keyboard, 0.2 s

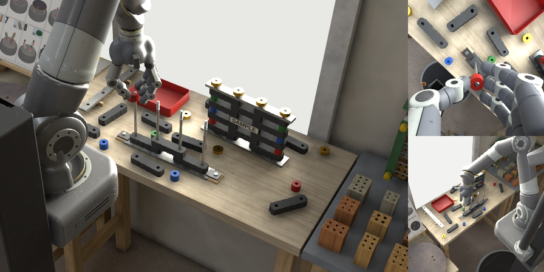R -127 955 1336, 2 100 7, 96 -4 26, 19, tips 0 -21 176, 30 16 177, 0 21 178, -30 18 178. Base. Camera 1975, 4 63 77, 100 -6 0

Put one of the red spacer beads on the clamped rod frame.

> f25 w1 k6 l2 x15 middle 0 -1 0
